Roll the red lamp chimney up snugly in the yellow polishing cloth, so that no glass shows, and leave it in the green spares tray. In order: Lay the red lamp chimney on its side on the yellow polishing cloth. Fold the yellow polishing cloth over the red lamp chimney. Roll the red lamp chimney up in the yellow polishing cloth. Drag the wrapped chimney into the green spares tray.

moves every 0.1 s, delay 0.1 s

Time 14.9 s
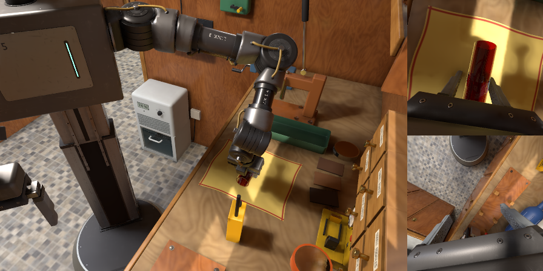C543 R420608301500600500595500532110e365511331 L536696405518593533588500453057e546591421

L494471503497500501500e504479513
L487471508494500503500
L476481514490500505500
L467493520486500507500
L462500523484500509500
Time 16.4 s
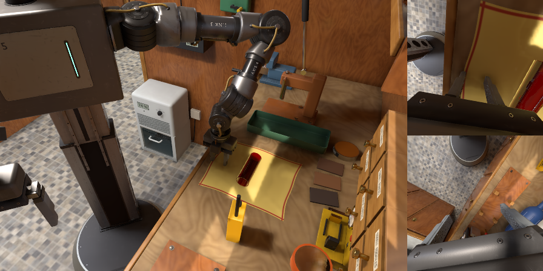C543 R420608301500600500595500532110e365511330 L512697419500600501588500453041e546585451

hold
hold
hold
L500501500500500500490
L500502500500500500490
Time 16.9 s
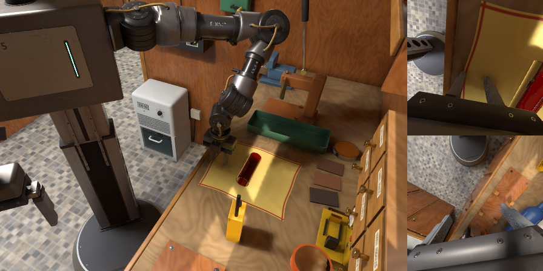C543 R420608301500600500595500532110e365511330 L512697419500600500588500453041e546585451

L500502500500500500490
L501502500500500500492
hold
L501502500500500500497
hold
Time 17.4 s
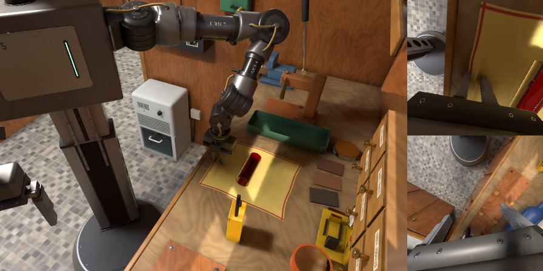C543 R420608301500600500595500532110e365511330 L511697419500600500588500453024e546585451

hold
L501502500500500499490
L501502500500500499490
L500502500500500500497
hold
